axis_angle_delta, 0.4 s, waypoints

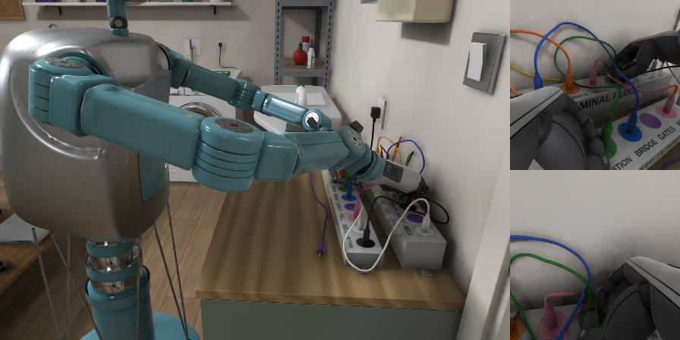R 724 -47 70, 31 61 -73, 90 -44 2, 2, tips 18 34 106, 19 58 107, 6 43 69. L 617 56 36, -16 -70 -70, -97 24 -1, 0, tips 18 -38 105, 19 -56 106, 6 -45 67. Base. Camera 445 -841 436, -7 93 -37, 100 7 0

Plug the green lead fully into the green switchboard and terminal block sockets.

right position: 0.0 -0.1 -0.1; rotation: 0.88 -0.06 -0.46 0.4; gripper: 0.8; thumb: 0.0 -0.4 0.0; index: -0.1 0.5 0.0; middle: 0.0 0.0 0.5
left position: -0.2 -1.0 2.0; rotation: -1.00 0.03 -0.09 0.1; gripper: 0.8; thumb: 0.0 0.7 0.2; index: -0.1 -0.7 0.2; middle: 0.0 0.1 0.9
base: 0.0 0.0 0.0
